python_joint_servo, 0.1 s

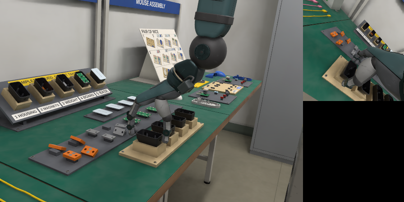R joints 90 48 128 -33 -1, 73 -453 51, -1 1 -100, 0 -100 -1, 71, tips 15 4 124, 24 89 126, 6 89 126. Torso joints 729. Base. Camera 630 -169 310, -86 -44 -28, -47 88 8
arm.servo_j([1.575, 0.843, 2.227, -0.569, -0.010])
arm.gripper.move(0.071)
arm.move_thumb(0.015, 0.004, 0.124)
arm.move_index(0.024, 0.089, 0.126)
arm.move_middle(0.006, 0.089, 0.126)
torso.move(0.729)
base.move(0.000, 0.000, 0.000)

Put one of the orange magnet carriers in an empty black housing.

arm.servo_j([1.575, 0.802, 2.244, -0.545, -0.010])
arm.gripper.move(0.070)
arm.move_thumb(0.016, 0.004, 0.124)
arm.move_index(0.024, 0.090, 0.126)
arm.move_middle(0.006, 0.090, 0.126)
